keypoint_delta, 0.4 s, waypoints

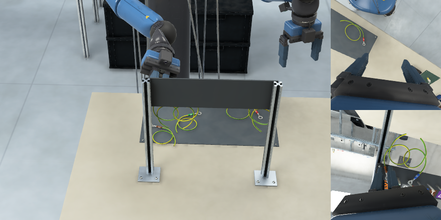R -33 884 1095, -6 17 -98, 92 40 1, 15. L 380 953 1339, 3 100 -6, 96 -1 29, 94. Camera 1935, -1 65 76, 100 2 0

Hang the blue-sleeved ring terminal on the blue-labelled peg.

R516494531498505501501497499 L500500500
